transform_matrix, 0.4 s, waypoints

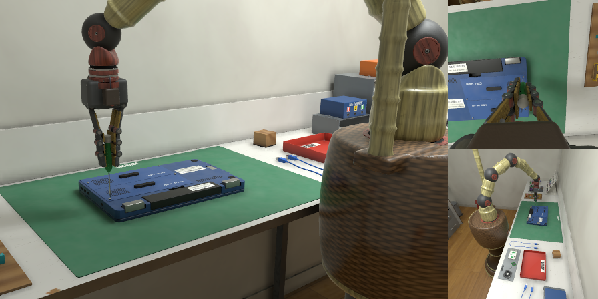R 466 518 136, 0 0 -100, 7 100 0, 13. Base. Camera -498 965 448, 74 -61 -27, -63 -78 2
matrix: -0.998 0.066 0.000 0.466 0.066 0.998 -0.003 0.518 -0.001 -0.003 -1.000 0.136; gripper: 0.013
base: 0.000 0.000 0.000

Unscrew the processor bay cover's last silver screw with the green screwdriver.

matrix: -0.516 0.857 -0.006 0.467 0.857 0.516 -0.003 0.519 0.001 -0.007 -1.000 0.135; gripper: 0.000
